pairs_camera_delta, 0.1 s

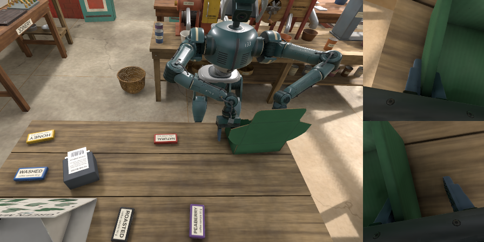R 231 88 1027, -1 90 43, -99 4 -11, 64. L 490 75 1057, 0 90 43, -99 5 -12, 9. Base. Camera 828, 5 -68 -73

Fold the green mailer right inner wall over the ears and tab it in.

R: position x=+1 y=+1 z=-1 rotation rx=+0.1 ry=+0.0 rz=+0.0 | L: position x=+0 y=+13 z=+14 rotation rx=+0.1 ry=-0.1 rz=+0.4 grip=-9 | base forward=+0 left=+0 turn_left=+0.0
